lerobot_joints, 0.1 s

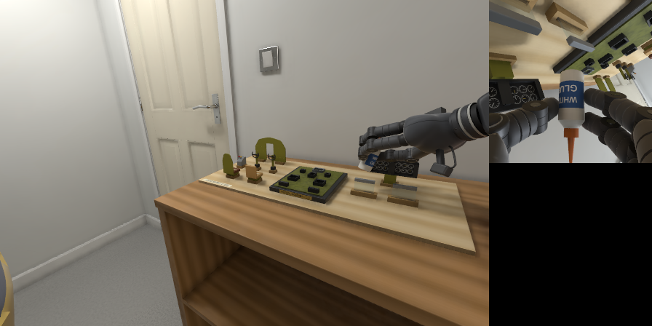R joints 99 75 -119 110 -12 18 12, 784 -324 110, 47 75 -47, -62 66 42, 25, tips 0 -24 176, 15 24 178, -15 23 178. Torso joints 622. Base. Camera 170 -375 277, 77 56 -30, 57 -82 -7
{"j1.pos": 99.2, "j2.pos": 74.7, "j3.pos": -119.1, "j4.pos": 110.4, "j5.pos": -12.1, "j6.pos": 18.2, "j7.pos": 12.3, "grip.pos": 16, "thumb_x.pos": 0.0, "thumb_y.pos": -23.5, "thumb_z.pos": 176.4, "index_x.pos": 15.2, "index_y.pos": 24.0, "index_z.pos": 178.3, "middle_x.pos": -15.2, "middle_y.pos": 23.1, "middle_z.pos": 177.9, "t1.pos": 622.1, "forward.pos": 0.0, "left.pos": 0.0, "turn_left.pos": 0.0}

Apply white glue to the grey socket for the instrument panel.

{"j1.pos": 95.8, "j2.pos": 74.0, "j3.pos": -116.5, "j4.pos": 111.7, "j5.pos": -8.9, "j6.pos": 14.8, "j7.pos": 30.5, "grip.pos": 6, "thumb_x.pos": 0.0, "thumb_y.pos": -17.7, "thumb_z.pos": 174.5, "index_x.pos": 15.2, "index_y.pos": 19.1, "index_z.pos": 176.8, "middle_x.pos": -15.2, "middle_y.pos": 19.0, "middle_z.pos": 176.9, "t1.pos": 622.0, "forward.pos": 0.0, "left.pos": 0.0, "turn_left.pos": 0.0}
